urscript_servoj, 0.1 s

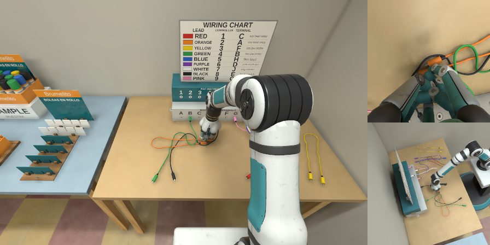R joints -6 31 101 3 47 -14, 600 62 864, 0 4 -100, 95 30 1, 14, tips 0 24 106, 10 -4 147, -3 11 147, 5 -9 127, 23 9 81. Torso joints 608. Base. Head 0 45. Camera 24 187 1557, 71 0 -71, 0 -100 0
servoj([-0.0960, 0.5385, 1.7682, 0.0511, 0.8278, -0.2420])
rq_move(233)
set_thumb([0.000, 0.024, 0.106])
set_index([0.010, -0.004, 0.147])
set_middle([-0.003, 0.011, 0.147])
set_ring([0.005, -0.009, 0.127])
set_little([0.023, 0.009, 0.081])
set_torso([0.608])
set_base([0.000, 0.000, 0.0000])
set_head([0.0011, 0.7847])

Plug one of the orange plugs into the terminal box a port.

servoj([-0.0960, 0.5402, 1.7652, 0.0501, 0.8289, -0.2414])
rq_move(218)
set_thumb([0.000, 0.028, 0.099])
set_index([0.014, -0.006, 0.147])
set_middle([-0.003, 0.010, 0.147])
set_ring([0.011, -0.015, 0.116])
set_little([0.020, 0.007, 0.092])
